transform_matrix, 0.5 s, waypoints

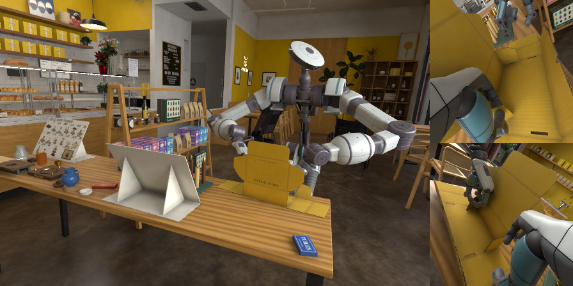R 644 -161 93, 17 11 -98, 77 60 20, 35, tips 23 21 139, 23 97 140, 9 54 93. L 711 96 39, 0 -1 -100, -43 90 0, 0, tips 25 -49 132, 28 -68 134, 9 -56 76. Base. Camera 1881 374 530, -84 -49 -21, -51 86 4
right matrix: -0.612 0.772 0.173 0.644 0.791 0.603 0.106 -0.161 -0.023 0.201 -0.979 0.093; gripper: 0.035; thumb: 0.023 0.021 0.139; index: 0.023 0.097 0.140; middle: 0.009 0.054 0.093
left matrix: -0.903 -0.430 -0.004 0.711 -0.430 0.903 -0.006 0.096 0.006 -0.003 -1.000 0.039; gripper: 0.000; thumb: 0.025 -0.049 0.132; index: 0.028 -0.068 0.134; middle: 0.009 -0.056 0.076
base: 0.000 0.000 0.000

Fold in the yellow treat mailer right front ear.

right matrix: -0.611 0.776 0.158 0.596 0.791 0.604 0.094 -0.140 -0.023 0.182 -0.983 0.055; gripper: 0.034; index: 0.023 0.097 0.141; middle: 0.009 0.054 0.092
left matrix: -0.903 -0.430 -0.019 0.709 -0.430 0.903 -0.008 0.097 0.020 0.000 -1.000 0.025; thumb: 0.026 -0.062 0.125; index: 0.030 -0.056 0.127; middle: 0.009 -0.055 0.080
base: 0.000 0.000 -0.001
